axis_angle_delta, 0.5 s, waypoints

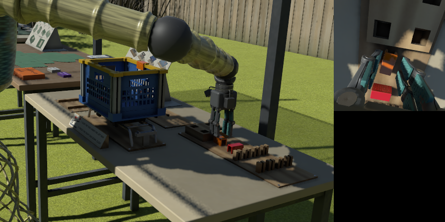R 846 -289 56, 0 -2 -100, 100 -6 0, 40. Base. Camera -112 -1554 562, 48 83 -27, 87 -49 5

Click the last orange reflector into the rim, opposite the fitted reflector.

position: -0.2 -0.4 -2.6; rotation: 0.39 -0.02 -0.92 0.9
base: 0.0 0.0 0.0
